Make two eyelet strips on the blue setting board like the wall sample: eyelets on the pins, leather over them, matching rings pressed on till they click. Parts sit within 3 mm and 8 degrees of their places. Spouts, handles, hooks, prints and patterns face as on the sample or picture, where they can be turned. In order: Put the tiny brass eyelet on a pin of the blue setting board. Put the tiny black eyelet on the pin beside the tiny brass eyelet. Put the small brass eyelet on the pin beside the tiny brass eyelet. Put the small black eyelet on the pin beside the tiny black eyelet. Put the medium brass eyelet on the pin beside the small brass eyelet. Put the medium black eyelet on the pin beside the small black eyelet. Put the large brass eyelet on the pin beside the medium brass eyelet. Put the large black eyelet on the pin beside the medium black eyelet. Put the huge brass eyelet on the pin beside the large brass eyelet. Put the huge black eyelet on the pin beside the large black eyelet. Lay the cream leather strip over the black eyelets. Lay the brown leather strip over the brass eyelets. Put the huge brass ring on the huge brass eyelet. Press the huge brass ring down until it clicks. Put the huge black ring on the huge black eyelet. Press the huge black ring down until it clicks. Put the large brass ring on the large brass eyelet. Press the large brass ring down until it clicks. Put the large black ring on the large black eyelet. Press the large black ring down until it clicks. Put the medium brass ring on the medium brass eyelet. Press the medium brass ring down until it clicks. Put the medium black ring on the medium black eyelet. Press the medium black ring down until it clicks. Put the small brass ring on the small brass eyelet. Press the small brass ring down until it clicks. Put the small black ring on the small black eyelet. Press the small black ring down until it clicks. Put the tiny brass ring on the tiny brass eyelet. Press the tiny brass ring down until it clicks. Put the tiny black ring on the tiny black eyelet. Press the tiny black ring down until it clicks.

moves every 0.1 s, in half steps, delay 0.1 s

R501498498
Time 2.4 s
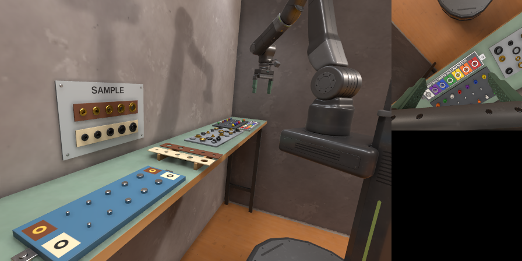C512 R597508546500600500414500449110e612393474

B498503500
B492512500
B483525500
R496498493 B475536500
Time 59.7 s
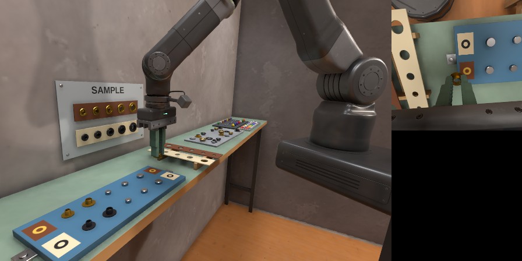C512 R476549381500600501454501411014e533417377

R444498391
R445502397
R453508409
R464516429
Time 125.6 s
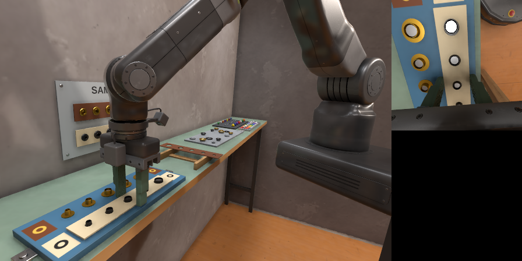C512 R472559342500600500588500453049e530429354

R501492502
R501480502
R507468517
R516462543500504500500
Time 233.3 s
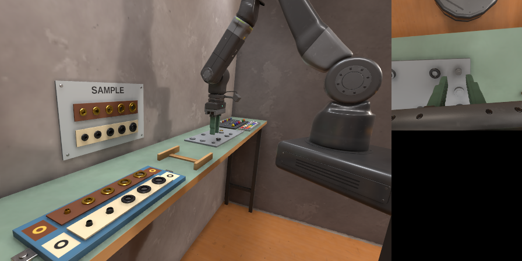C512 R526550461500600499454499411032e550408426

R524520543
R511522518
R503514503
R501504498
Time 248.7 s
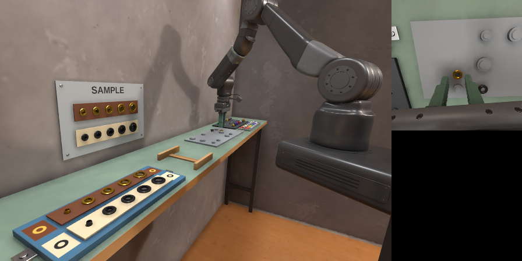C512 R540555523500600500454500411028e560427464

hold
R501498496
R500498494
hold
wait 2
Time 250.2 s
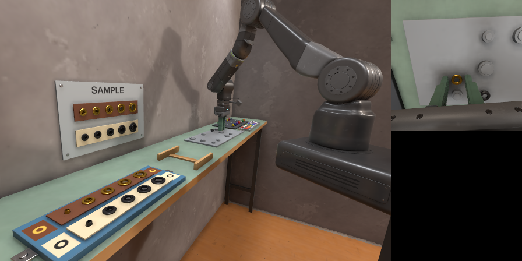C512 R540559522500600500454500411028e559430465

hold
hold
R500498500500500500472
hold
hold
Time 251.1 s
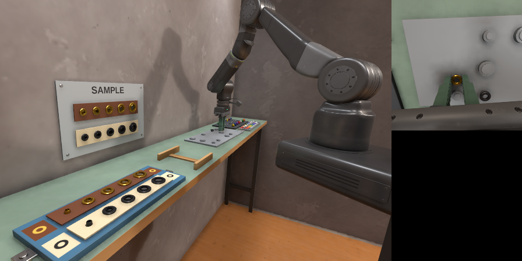C512 R540560522500600500454500411019e559430466

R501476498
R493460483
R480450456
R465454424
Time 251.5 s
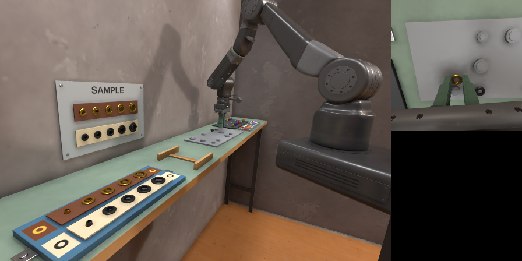C512 R539554520500600500454500411019e559427463

R455474400
R447492386
R445498380
R445498380
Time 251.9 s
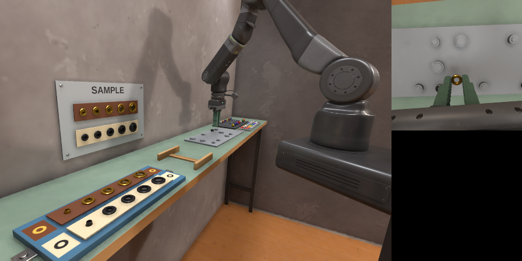C512 R529550498500600501454501411019e555418450

R445498382
R445498382
R447500382
R445500382
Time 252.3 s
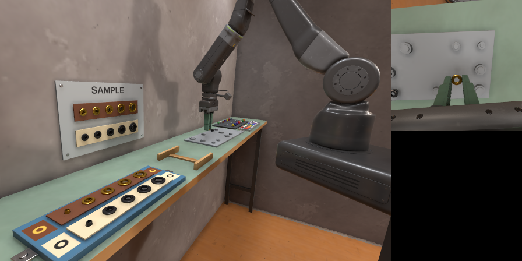C512 R517549473500600501454501411019e548413435

R445498382
R447498382
R447498382
R445500382
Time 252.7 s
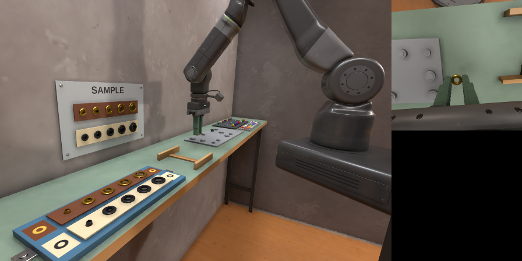C512 R505550448500600501454501411019e542411419

R446498384
R446498384
R447498382
R445500382
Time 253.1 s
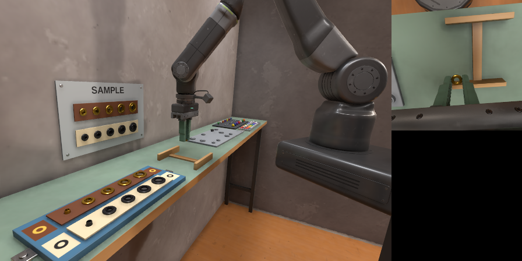C512 R493550422500600501454501411019e537412403

R446500384
R446498384
R445498382
R445500382
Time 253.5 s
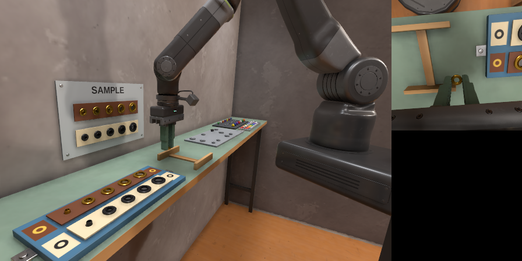C512 R481550397500600501454501411019e534415387

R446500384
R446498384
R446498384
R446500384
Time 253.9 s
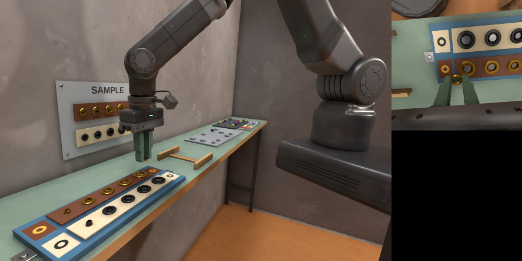C512 R469550372500600501454501411019e531420373

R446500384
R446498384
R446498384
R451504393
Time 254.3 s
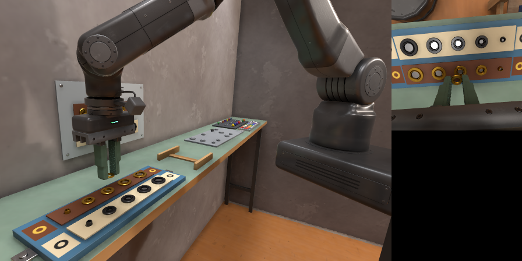C512 R457550346500600501454501411018e527429360

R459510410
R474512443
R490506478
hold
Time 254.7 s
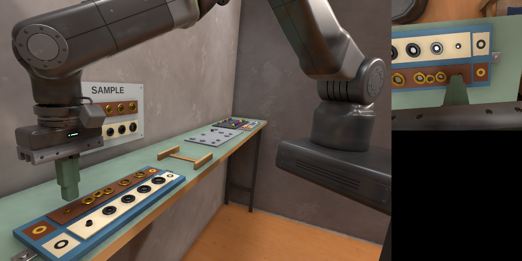C512 R450552330500600501454501411000e524440350

hold
R503500503502482499528
R504500507505462497500
R506498513507444494500
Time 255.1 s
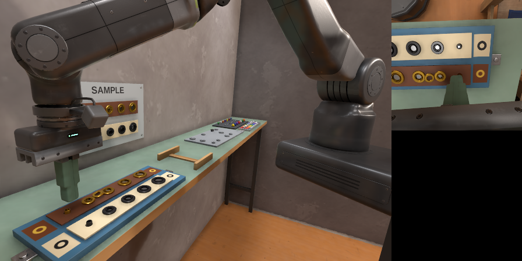C512 R450552330501600501462502407000e524441350

R507498517506434492500
R510498522506430492500
R513500525506428490500
R514498529507428488500
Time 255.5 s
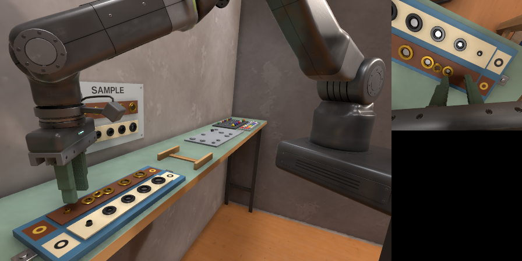C512 R451552334504600507510507401028e523441350

R514500529505430488500
R514500527505430486500
R511500526504430484500
R510502520502432485500
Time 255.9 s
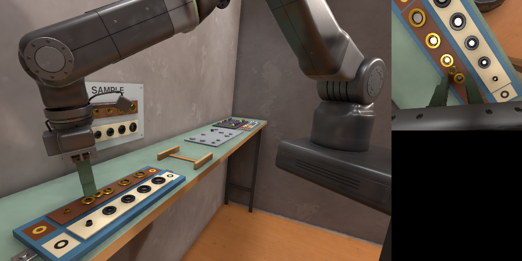C512 R454552340508599515559507420028e523441350

R508504514502436485500
R505504509503450487500
R503504503502468491500
hold
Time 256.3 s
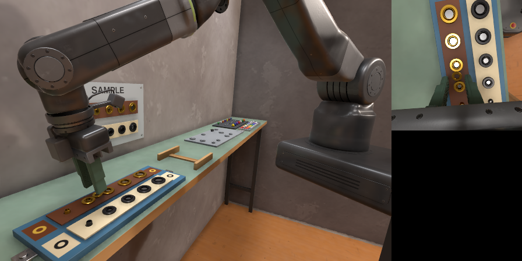C512 R455553342511597520587500451028e522443350

R502500501500496500500
hold
R501498502
hold
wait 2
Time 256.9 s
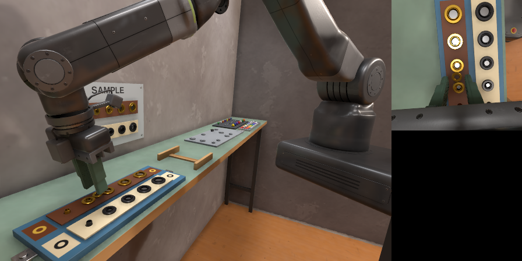C512 R455553342511597521589500454028e522443350

R501498504
hold
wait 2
R502506501
R505512503
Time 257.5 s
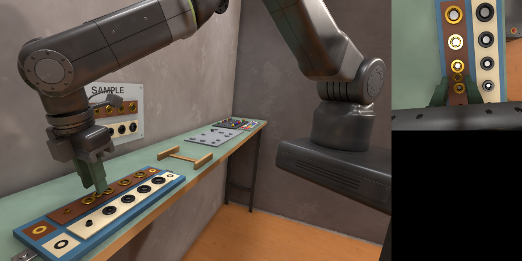C512 R455553343511597521589500454028e522443350

R505514503
R502514501
R502512501
R502506501
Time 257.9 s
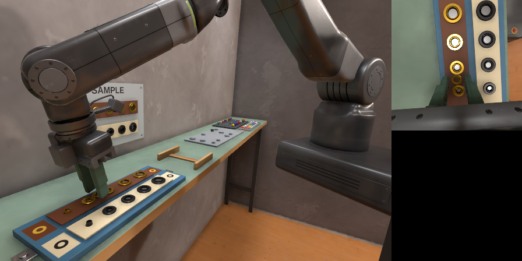C512 R456556343511597521589500454028e522444349

hold
hold
R501500502500500500472
hold
hold
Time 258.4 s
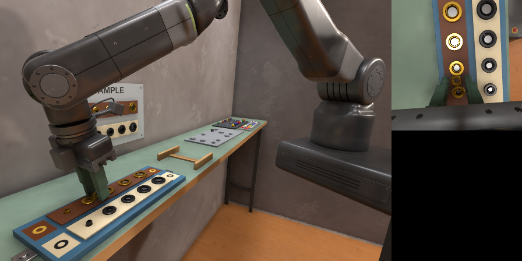C512 R456557343511597521589500454028e521445349

hold
hold
hold
R502496501499504502500
R502492499499512504500
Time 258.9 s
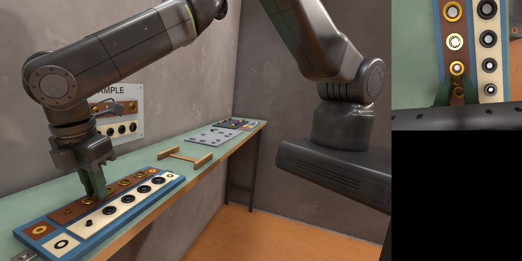C512 R456557343511597521589500454019e521445349

R500484500500528506500
R499478498499550511500
R496472493496566518500
R493468481496574518500
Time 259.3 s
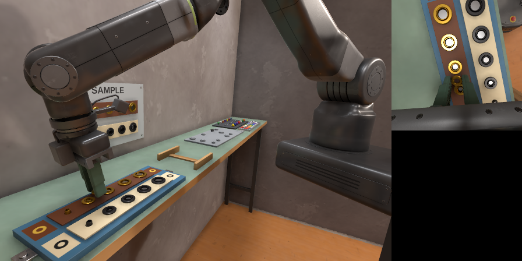C512 R455555343510598518577504436019e522442350

R485472469496578516500
R480484458493580514500
R479498454493582514500
R481508460493582512500
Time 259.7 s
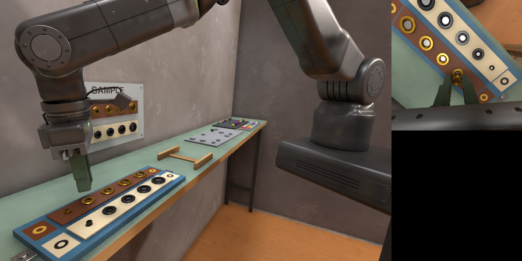C512 R452549336506599510530508405019e524440350

R486514471492578510500
R492518486490574509500
R498518494492560508500
R500512500495540505500
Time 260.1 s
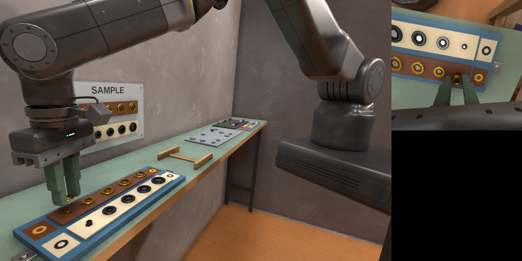C512 R449552329502600502472503404019e523443349

R499506498498520501500
hold
R502500501
hold
